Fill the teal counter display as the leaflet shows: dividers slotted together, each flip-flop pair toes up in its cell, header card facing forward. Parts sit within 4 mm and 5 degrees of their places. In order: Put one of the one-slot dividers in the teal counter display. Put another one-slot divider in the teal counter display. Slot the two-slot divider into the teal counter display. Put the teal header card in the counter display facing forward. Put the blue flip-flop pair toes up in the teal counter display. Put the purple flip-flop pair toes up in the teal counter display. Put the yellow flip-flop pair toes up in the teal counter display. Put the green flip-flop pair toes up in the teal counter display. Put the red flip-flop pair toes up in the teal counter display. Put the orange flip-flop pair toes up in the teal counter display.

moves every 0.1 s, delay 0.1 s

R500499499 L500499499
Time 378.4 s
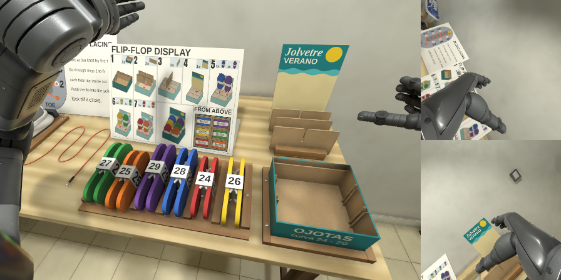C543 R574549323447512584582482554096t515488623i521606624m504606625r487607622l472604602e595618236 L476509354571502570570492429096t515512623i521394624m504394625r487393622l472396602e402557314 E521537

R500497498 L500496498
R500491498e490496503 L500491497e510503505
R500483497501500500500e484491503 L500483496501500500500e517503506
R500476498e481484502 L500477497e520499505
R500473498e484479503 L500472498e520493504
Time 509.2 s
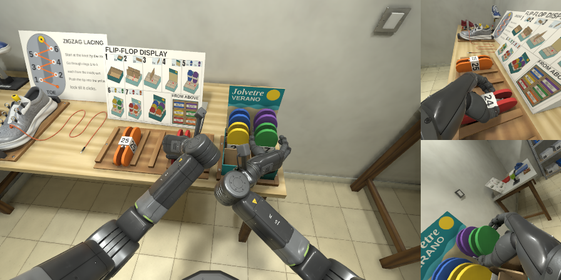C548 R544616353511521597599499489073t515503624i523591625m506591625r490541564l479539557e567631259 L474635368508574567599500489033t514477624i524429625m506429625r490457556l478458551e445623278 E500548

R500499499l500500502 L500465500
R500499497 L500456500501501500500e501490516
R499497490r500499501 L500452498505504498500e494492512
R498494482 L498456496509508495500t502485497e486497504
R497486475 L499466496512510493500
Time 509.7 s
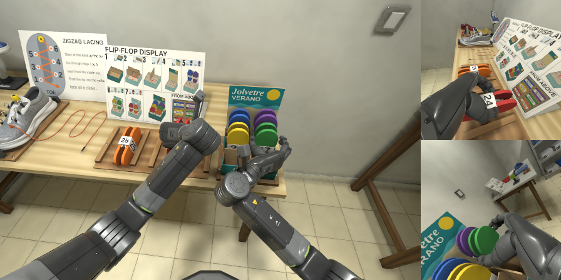C548 R544616351511521597599499489073t515503624i523591625m506591625r490541566l479539559e567631257 L474616367511572569599499485033t512477624i523429625m506428625r490457556l478458551e443619282 E500548

R496476473t500497500i500503500m500503500 L500476496513511493500
R493462480500498502500t500496500i500504500m500504500e495500503 L503482497513511493500
R489453491499495504500t500496500i500504500e490497515 L503484498513511493500
R483459503498490507500e487496520 L504486499514511493500t503485497e473503489
R477472510497486509500e486496517 L504487499514511493500e471502489
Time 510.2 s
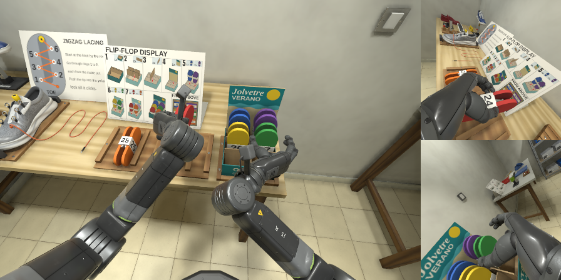C548 R540600342505522597600503494081t515499624i523595625m506595625r490540566l479539559e564631260 L476605367533552578594492466033t513477624i523429625m506429625r490457556l478458551e433622277 E500548

R474482513497484511500e487497514 L504488498513512492500
R473485513497484511500e488496513 L504488498513512492500
R474487514497483511500 L504488498514511492500
R474487514497483511500 L505488499514511493500
R474487514496483511500 L505489499513512493500
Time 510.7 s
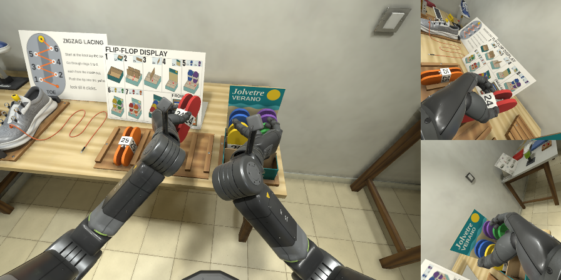C548 R526592349474526593596521521082t515498624i523595625m506595625r490540566l479539559e558629266 L479598366554528579584491446033t514477624i523429625m506429625r490457556l478458551e422623270 E500548

R474487514496483511500e490493515 L505489500513512493500
R474487515497483511500e501490522 L505489500513511492500
R474488515497484511500e512486527 L505488500514511492500
R475489514497484511500e518482530 L506489499513511493500
R477489513497485510500e519481527 L505489499512510494500
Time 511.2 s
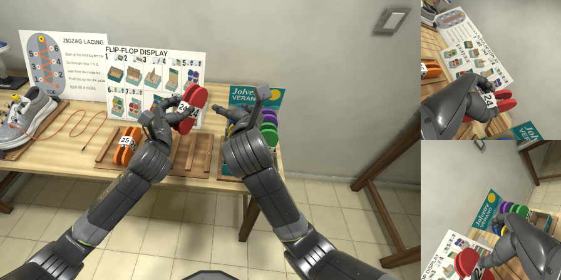C548 R512586356445523580580540544082t515498624i523595625m506595625r490540566l479539559e559623277 L482592366571503570570495429033t514477624i523429625m506429625r490457556l478458551e416624265 E500548

R483491510497488508500e516485521 L504493499509508495500
R489493506498492505500e511489514 L503495499506505496500
R494497503499495503500e509492509 L502496499504503498500t503485497
R497498501e508494506
Re506496503
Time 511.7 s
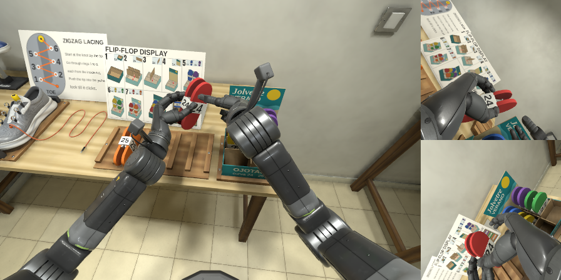C548 R504582359430519569568550554082t515498624i523595625m506595625r490540566l479539559e565617284 L484589366578490562562500422033t514477624i523429625m506429625r490457556l478458551e415624263 E500548

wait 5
L501498499
hold
hold
L501499499
hold
hold
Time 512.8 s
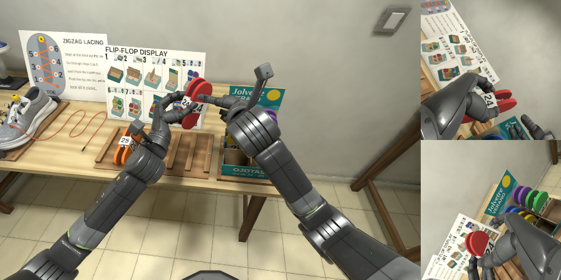C548 R504582360430519569568550554082t515498624i523595625m506595625r490540566l479539559e566617284 L484589366578490562562500422033t515477624i523429625m506429625r490457556l478458551e415624263 E500548

R495502506499500502500
R489506513498500504500
R485507518498500504500
R484506517499500503500t500502500i500497500m500497500
R486504515t500508500i500491500m500492500
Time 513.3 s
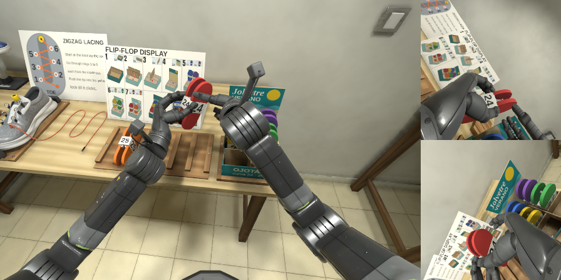C548 R498585366429517569565554553081t515499624i523595625m506594625r490540566l479539559e561617285 L484589366578490562562500422033t515477624i523429625m506429625r490457556l478458551e415624263 E500548

R488503511t500512500i500488500m500488500
Rt500511500i500489500m500489500
R498499501t500504500i500495500m500495500
Ri500499500m500499500
Rt500509500i500496500m500496499r500500498l500501498
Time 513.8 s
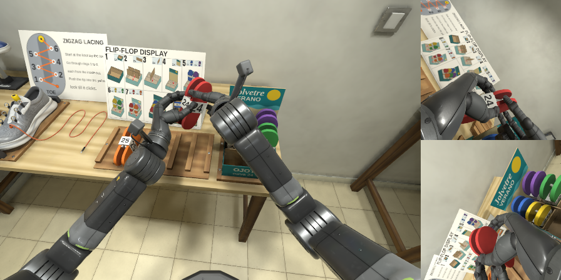C548 R495586369429517569565554553064t515506624i524585625m506585626r490540566l479539559e558616287 L484589366578490562563500422033t515477624i523429625m506429625r490457556l478458551e415624262 E500548

Rt501516499i500493500m500493499r500500497l501500497
Rt501516499m500492499l501501497
Rt501517499i499491500m500491499r500500497l501501498
Rr500500497l501500498 Lt501493499i500504499m500504499
Rl500500498 Lt499500500i500501500m500501500
Rr500500497l500500498 Lt500501500i500499500m500499500
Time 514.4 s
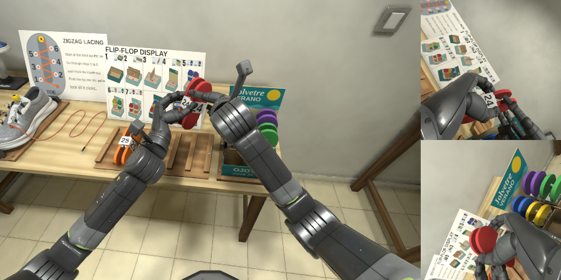C548 R495586369429517569565554553062t515508624i524584626m506585625r490540561l479540555e558616287 L484589366578490562563500422034t515478624i524429625m506429625r490457556l478458551e415624262 E500548

Lt500501500i500498500m500498500
Rr500501497l500501498 Lt500502500i500498500m500498500
Lt500503500i500497500m500497500
Lt500505500i500495500m500495500r500500503l500502503
Rr499501499l500501499 Li500496500m500496500r500501504l500501503
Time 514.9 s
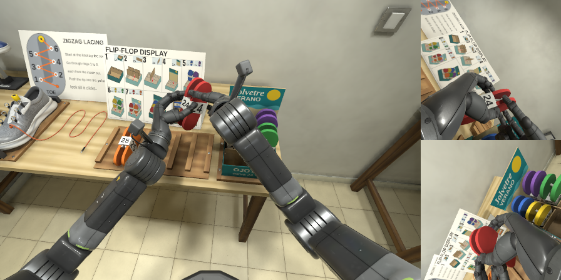C548 R495586369429517569565554553062t515508624i524584626m506585625r491541558l479541552e558616287 L484589366578490562562500422041t515481624i524425626m506425625r490457556l478458551e415624262 E500548

Lm500498500r500502507l500501503
Ll501502504
Rt502516499r500501499 L496500496r500499503
L489501490r500500502l501501503
R502499496500502499500 L478503484498499501500r500500502e477496483
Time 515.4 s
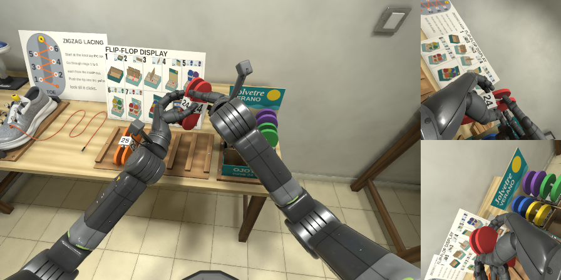C548 R495586369429517569565554553062t515508624i524584626m506585625r490542557l478542551e558616286 L483589365578490562562500422047t515484624i524422626m506422625r490459563l478461557e414624261 E500548

R504499491501504497500e502501500 L467505481496496502500r500501502l500500502e468491480
R507500484502508494500e501502498 L463508485492493504500
R511500479503512491500 L467510494489491506500l500500502
R512501476504514490500 L473510502488489507500
R513502475504515490500 L475511506487489508500
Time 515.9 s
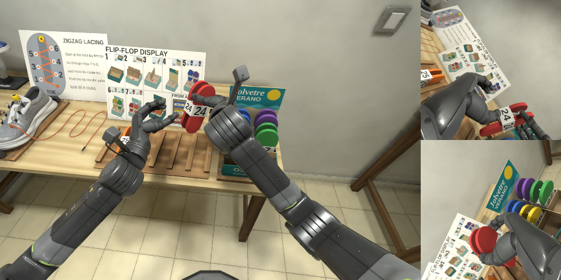C548 R499586363441521578576546546062t515508624i524584626m506585625r490542556l478542551e558617285 L467594360571503570570495429047t515484624i524422626m506422625r490460566l478461559e401619256 E500548

R514503474504516490500 L476511506487489508500
R514502473504516489500e495502497 L475511506486488508500
R514502473504516489500e494503496 L475510506486488508500
R514502474504516489500e490506491 L475510506486488508500
R514503474503516489500e485510485 L476511507487489508500
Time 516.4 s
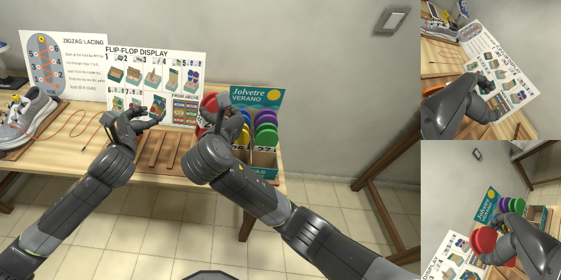C548 R506588351467524591593528526062t515508624i524584626m506585625r490542556l478542551e554620282 L453600363554528579584491446047t515484624i524422626m506422625r490460566l478461560e398615261 E500548

R513503474504516489500e485510483 L476511507487489507500
R514504475504516489500e486512481 L476511507487488507500
R514504476504516489500e485513476 L476510507486488508500
R517507482503515489500e490512477 L476511507486488508500
R519510492503514490500e499508484 L476510507487489508500
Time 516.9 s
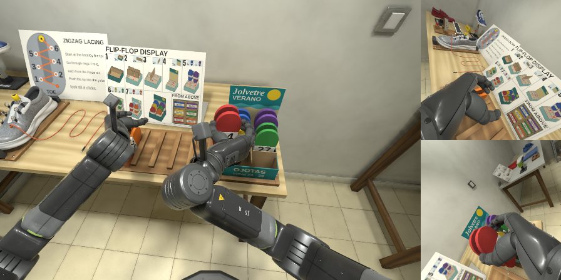C548 R514590339497521598600509501062t515508624i523584626m506585625r490542556l478542551e548625272 L440607367533553578594492466047t515484624i524422626m506422625r490460566l478461560e400612269 E500548

R519512502503511492500e507505492 L476513507487489508500
R515510510e506503495 L476514508486489508500
R510507512e503503494 L478522508487489507500
R506504508 L482530506490491506500
L489533503494494504500
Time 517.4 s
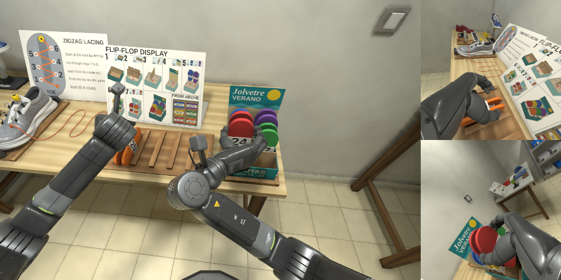C548 R521595342511518598599500489062t515508624i523584626m506585625r490542556l478542551e550627268 L427617371511572568599499485047t515484624i524422626m506422625r490460566l478461560e403610275 E500548

L495527500e502504496
L500517499
L501508499
hold
hold
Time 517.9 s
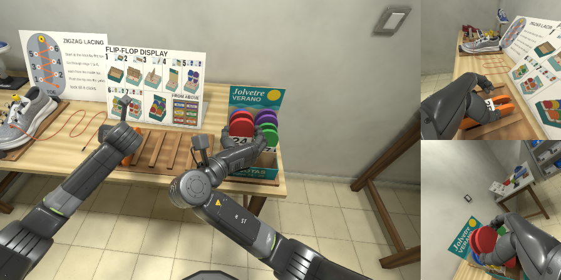C548 R521595342511518598599500489062t515508624i523584626m506585625r490542556l478542551e550627269 L424628371507575566599501489047t515484624i524422626m506422625r490460566l478461560e403612274 E500548

L501499499
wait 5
R502499499t503517499m499491499r500501499
hold
hold
hold
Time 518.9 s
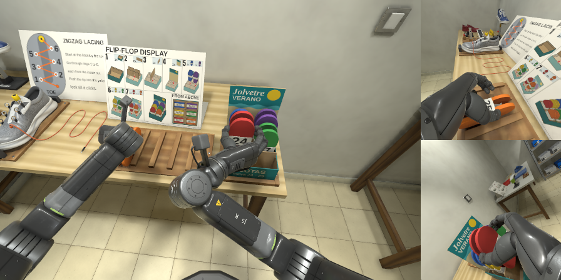C548 R522595342511518598599500489061t517508625i523584626m506585625r490543556l478542551e550627268 L424628371507575566599501489047t515484624i524422626m506422625r490460566l478461560e403612273 E500548

R501508499t500517499 L502506498
R501517499e501506487 L504513497t500497500i500503500m500503500
R502527499e500509479 L504517497499500500500t500491500i500509500m500509500
R502530499e499509476 L502513498t500488500i500512500m500512500
R501533499e498508476 L500508499t500498500i500502500m500502500
